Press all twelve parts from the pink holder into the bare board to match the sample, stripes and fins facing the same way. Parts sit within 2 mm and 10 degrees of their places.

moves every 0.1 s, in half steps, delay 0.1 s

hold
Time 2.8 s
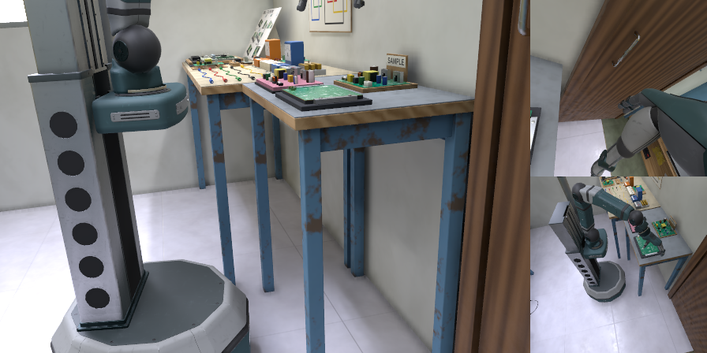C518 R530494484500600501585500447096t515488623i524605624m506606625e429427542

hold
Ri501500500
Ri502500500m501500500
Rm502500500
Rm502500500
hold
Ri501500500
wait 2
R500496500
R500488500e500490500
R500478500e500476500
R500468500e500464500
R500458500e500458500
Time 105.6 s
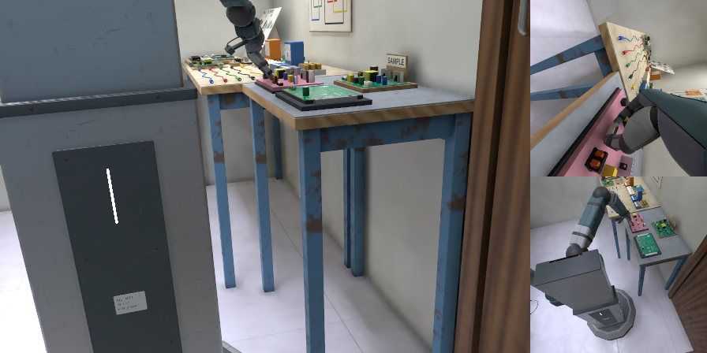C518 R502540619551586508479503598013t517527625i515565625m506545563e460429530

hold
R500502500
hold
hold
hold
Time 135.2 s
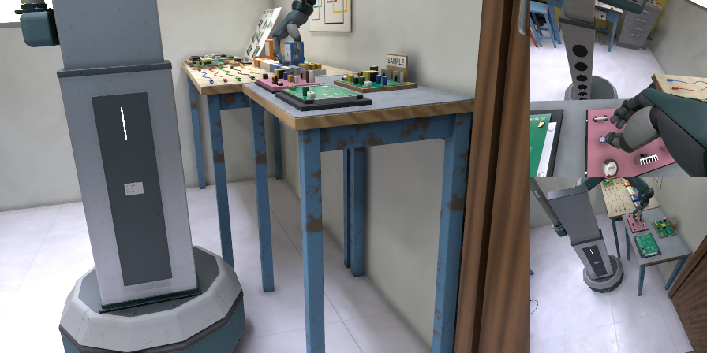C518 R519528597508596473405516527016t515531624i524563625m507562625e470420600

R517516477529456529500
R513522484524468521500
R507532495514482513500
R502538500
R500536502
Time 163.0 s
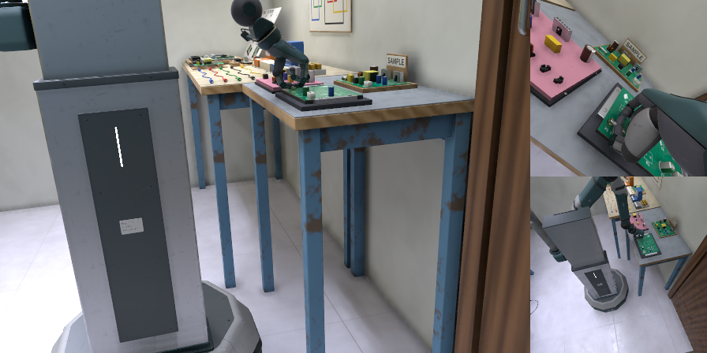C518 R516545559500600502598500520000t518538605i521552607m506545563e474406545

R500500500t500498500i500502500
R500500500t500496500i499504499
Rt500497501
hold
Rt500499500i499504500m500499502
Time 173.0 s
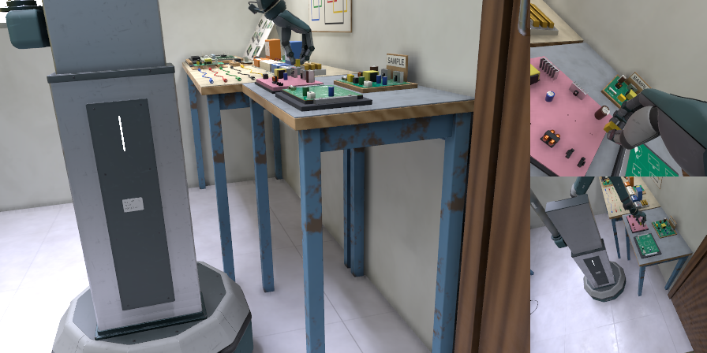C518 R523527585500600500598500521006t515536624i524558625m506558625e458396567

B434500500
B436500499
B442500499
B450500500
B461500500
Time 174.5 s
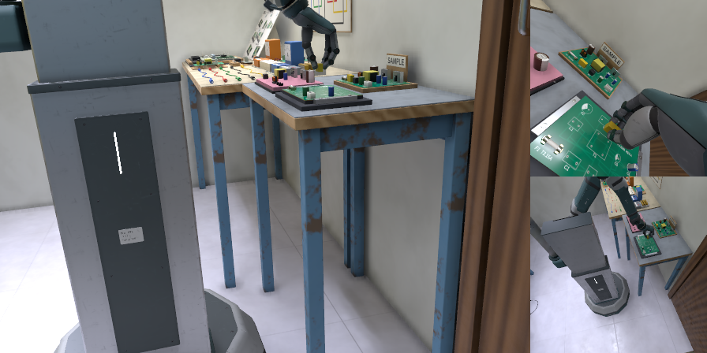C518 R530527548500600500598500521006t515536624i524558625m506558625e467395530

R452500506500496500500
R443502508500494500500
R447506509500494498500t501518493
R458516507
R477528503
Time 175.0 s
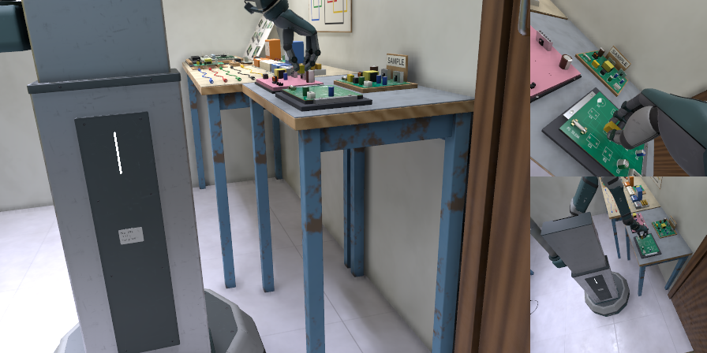C518 R519529549501600500597499525007t514536624i524558625m506558625e464393531

R491538502
R500536502
R500528500
R500518500
R500512500
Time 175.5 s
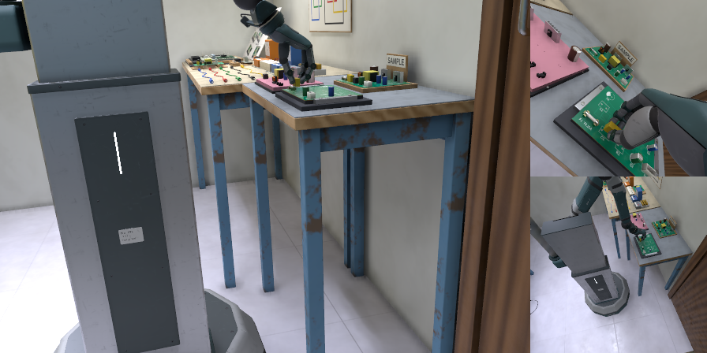C518 R518537549501600501597499525007t514536624i524558625m506558625e470399533

hold
hold
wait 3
Rt502523491i498488496m500488494
R500502500t502524490i498487495
R500504500
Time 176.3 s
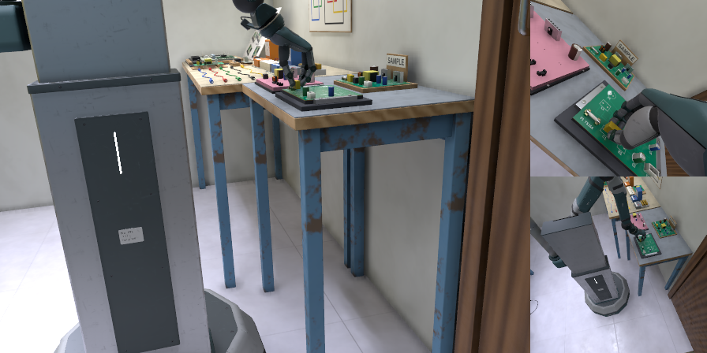C518 R518537549501600501597499525006t514536624i524558625m506558625e471399533

R500506500
R500508500
R500512500
R498516500
R498516500
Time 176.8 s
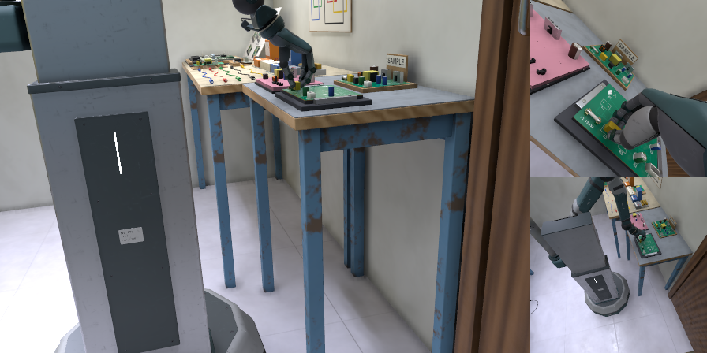C518 R518539549501600501597499524006t515536624i524557625m507557625e472401533

R498514502500500502500
hold
hold
hold
R498510500
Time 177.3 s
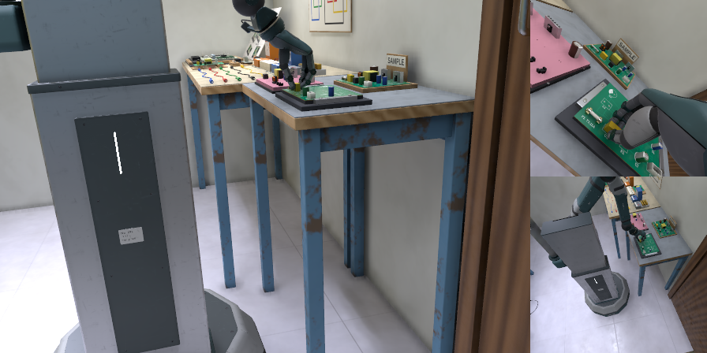C518 R518539549500600501597499524006t515536624i524557625m507557625e472401533

hold
hold
R498512502t503528488i497486494m499487493
R498516502t503530487i496485494m499486493
R498516500t504530486
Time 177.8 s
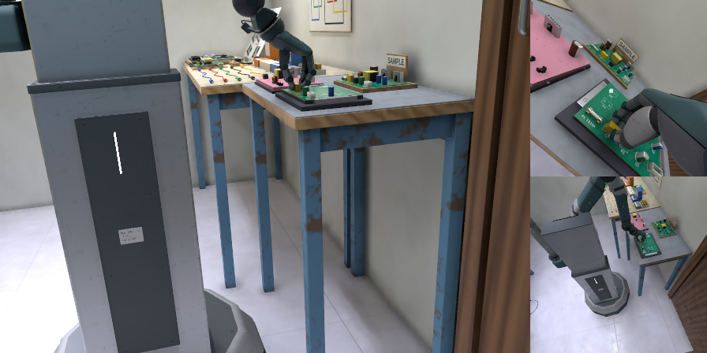C518 R518540549501600501597499524006t515536624i524557625m508557624e473401533

R498518500t504531485i497485494
hold
R498520500
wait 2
R500516502
R500512502
hold
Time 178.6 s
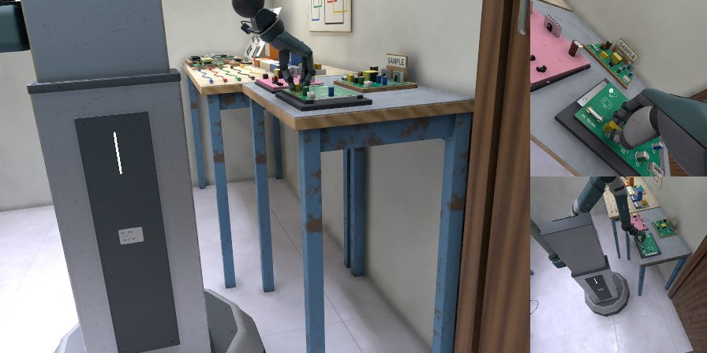C518 R518540549501600501597499524006t515536624i523557625m508557624e473401533

hold
hold
R500506502t502516494i499492497m498493497
R502500502t499500500i500499500m500499500
Rt500498500i500502500m500502500
R500500502t500497500i500504500m501504500
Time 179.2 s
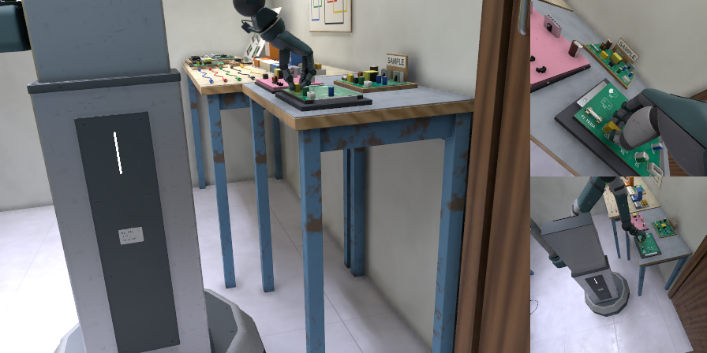C518 R518539549500600501597500524010t515533624i524558625m508558625e472401533

R500492502t500498500i500504500m501504500
R500480502
R500466500t500499500
R500458500m500501500
R500460500i500501500m499501500
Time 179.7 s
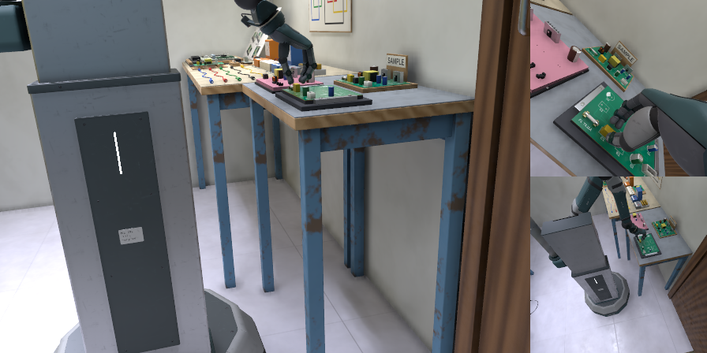C518 R518532549500600501597500524015t515531624i524562625m509561625e467396532

R498470500m498501500
R498484500
Rm498501500
hold
hold
B503500500
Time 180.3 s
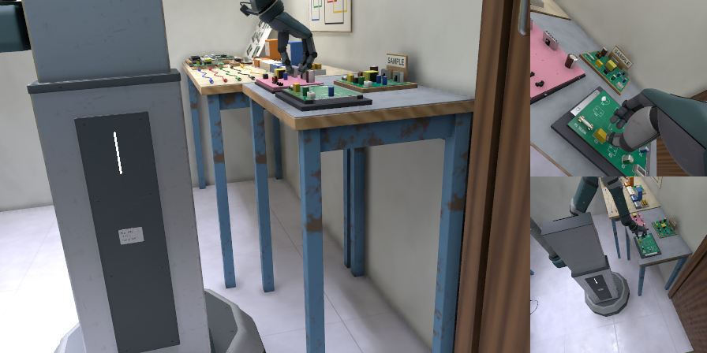C518 R518529549500600501597500524016t515531624i524562625m506563625e464393531

B512500500
B525500500
B539500500
B550500501
B558500501
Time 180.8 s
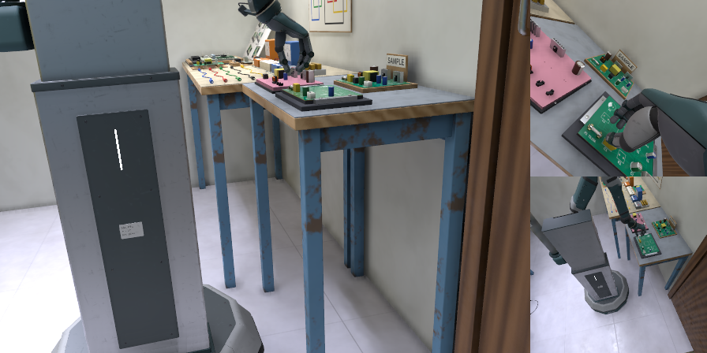C518 R515529561500600501597500524016t515531624i524562625m506563625e460393546

B563500501
B566500500
B566500500
B561500500
B556500501
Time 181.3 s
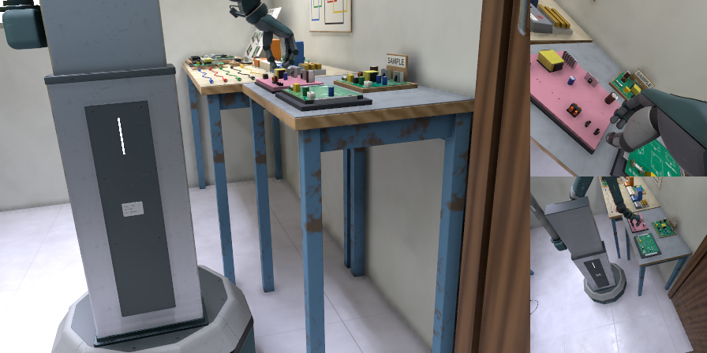C518 R507529593500600501597500525016t515531624i524562625m506563625e452393578

B546500501
B535500500
B522500500
hold
hold
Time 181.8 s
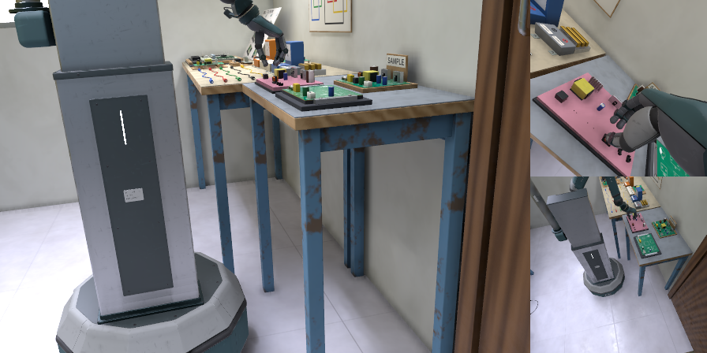C518 R503529612500600500597500525016t515531624i524562625m506563625e448393594

hold
hold
hold
hold
R503500496t500498500i500502500m500501500
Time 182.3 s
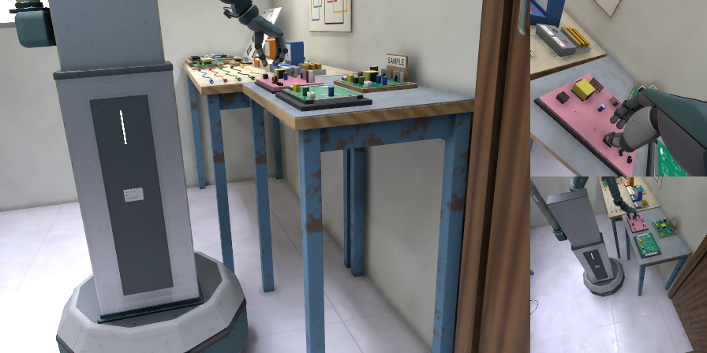C518 R503529612500600501597500525016t515531624i524562625m506563625e448393593

R510508480500504500500t500497500i500503500m500503500
R520518465498508500500
R516530471
R507538487500504500500
R501538496
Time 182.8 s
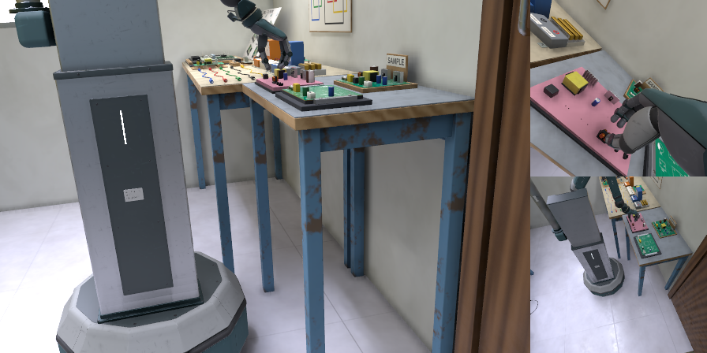C518 R506535607500600500598500521022t515528624i524565625m506566625e454398592

R500530498
R498520498
R500512500
R500506500
R500502500
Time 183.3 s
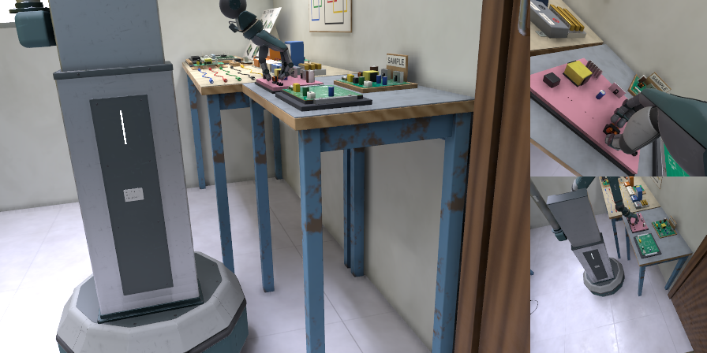C518 R506540606500600500598500520022t515528624i524565625m506566625e458402592

hold
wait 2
Rt500505500i500495500m500496500
hold
Ri500495500m500496500
Rt500504500i500495500m500496500
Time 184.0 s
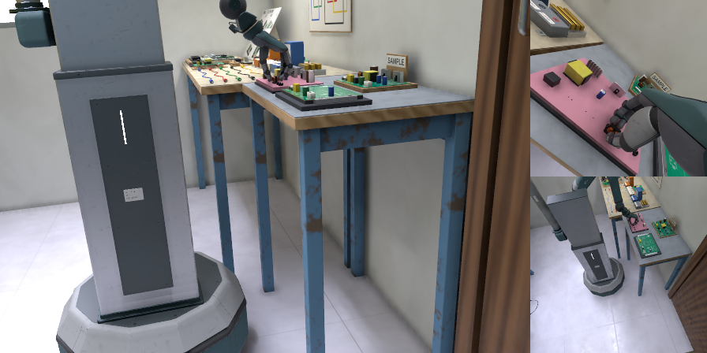C518 R506540606500600500598500520015t515532624i524561625m506562625e458402592

Rt500499500i500499500m500496500
Rt501501500i500499500m501500500
Rt501508497i499496498m500498498
Rt502517494i498493497m499495497
Rt502520493i498491497m499492497
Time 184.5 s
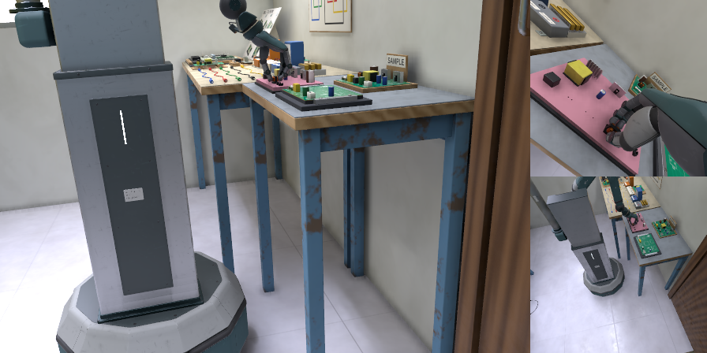C518 R506540606500600500598500520012t515534624i524560625m507561625e458402592

Rm499492497
R500498500i499490497
R500494500t502516494
R500484500
R500472500
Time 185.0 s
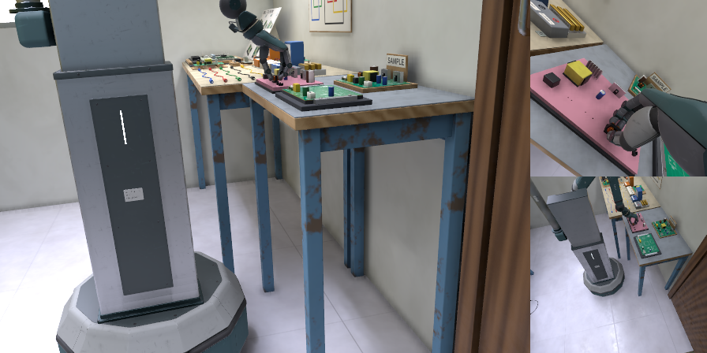C518 R506538606500600500598500520011t515535623i524560625m506561625e457400592

R500462500
R500456500
R498458500
R500466502
R500478502
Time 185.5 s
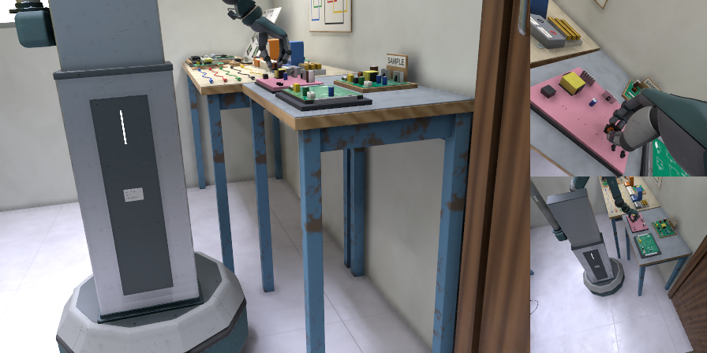C518 R506528606500600500598500520011t515535623i524560625m506561625e449393591

R500490500
hold
hold
hold
B496500500
B486500500
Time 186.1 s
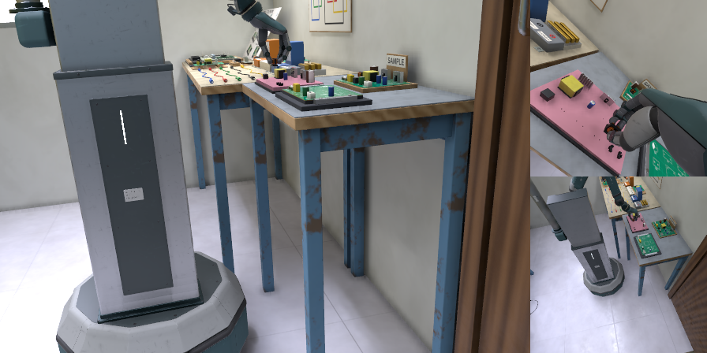C518 R506527606500600500598500520011t515535623i524560625m506561625e448392590

B472500500
B457500500
B447500500
B440500500
B438500500
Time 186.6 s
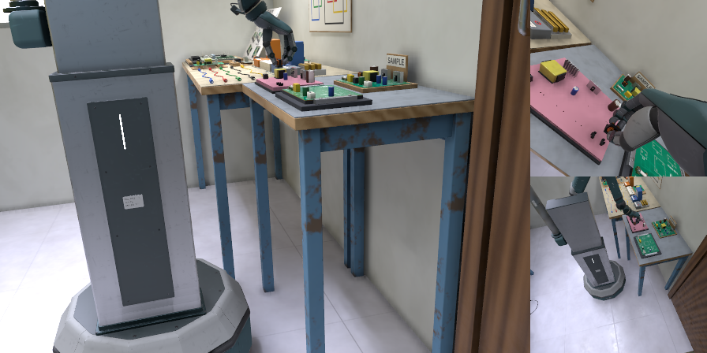C518 R510527587500600500598500520011t515535623i524560625m506561625e453392568

B441500500
B448500500
B459500500
B473500500
hold
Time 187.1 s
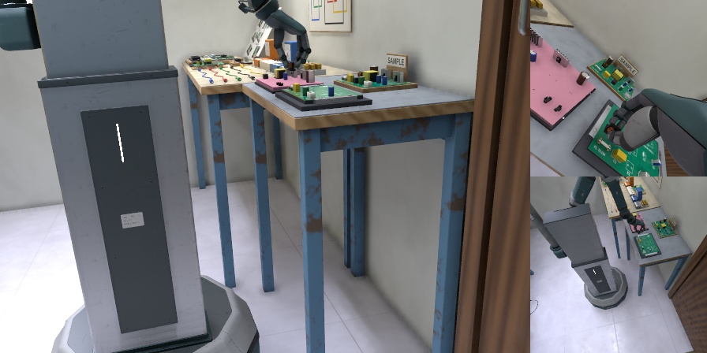C518 R517527560500600501598500520011t515535623i524560625m506561625e459392545

hold
hold
R500500500 B499500500
hold
Rt501516495m500491496
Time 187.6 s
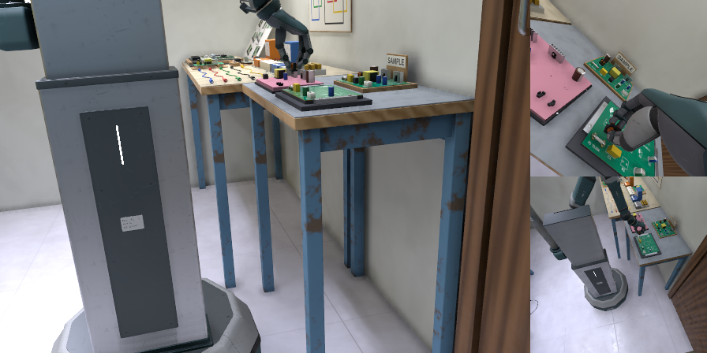C518 R517527560500600500598500520011t515535623i524560625m506561625e459392544

hold
hold
hold
R540508502502504498500
R574516505504508499500
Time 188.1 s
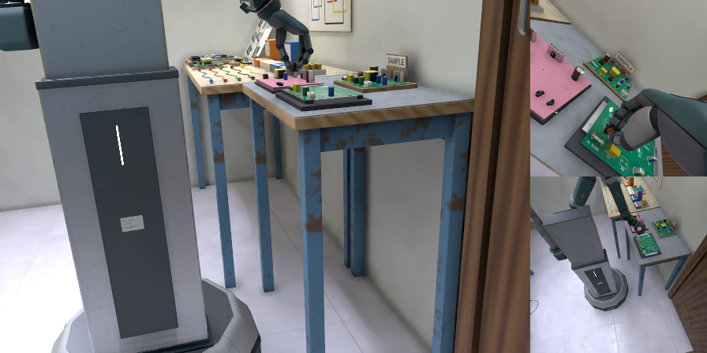C518 R517527560500600500598500520011t514534624i524559625m506560625e461393544

R563530503504508499500
R527536499
R500534498
R498528500
R500520500
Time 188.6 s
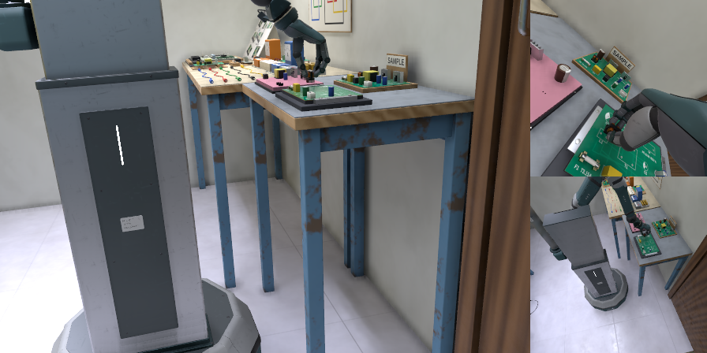C518 R528536561501600503599499516011t514534624i524559625m506560625e469401545

R500512500
hold
hold
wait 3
R500502498t503522492i497488495m499490495
R503502496500502502500t503523491m499489495
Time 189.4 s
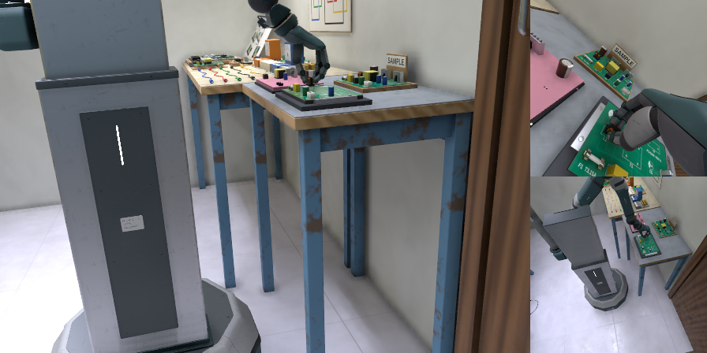C518 R528537561501600503599498516011t514534624i524559625m506560625e470402545

Rt503524491i497487495m499488495
R500502500
R500504500
R500506500
R500508500
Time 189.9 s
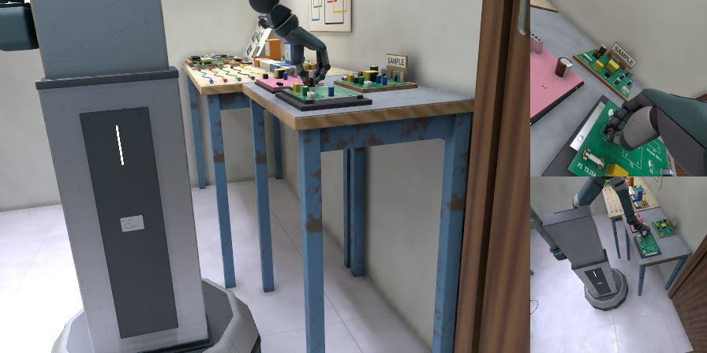C518 R528538560500600503599499515010t514534624i523559625m506560625e471403545

R500512500
R498516500
R498520500
hold
Rt504525490m500490496
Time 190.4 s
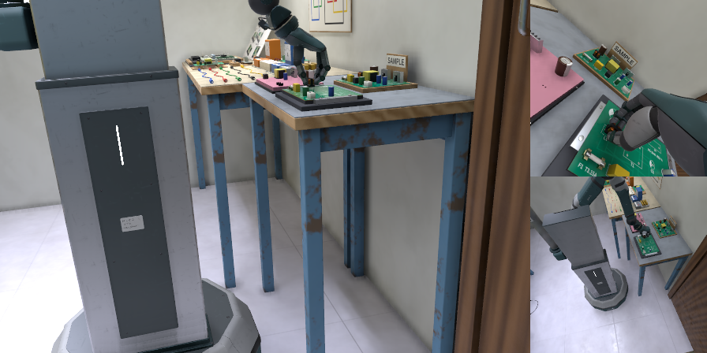C518 R528539561501600503599499515010t514534624i523558625m506559624e471403546

hold
hold
hold
R500508500t503523491i499489496
R502502500t503522492m499491496
R502502500
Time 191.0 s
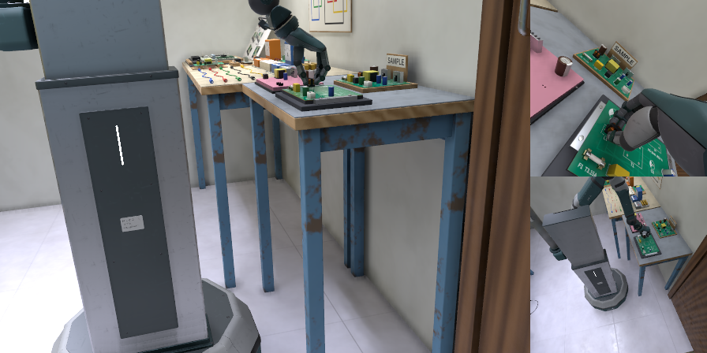C518 R528538560500600503599499515010t515534624i524558625m507560624e471403545

R502502500t503521492i498490496m499491496
Rt503520493i498490497
Rm499492497
hold
hold
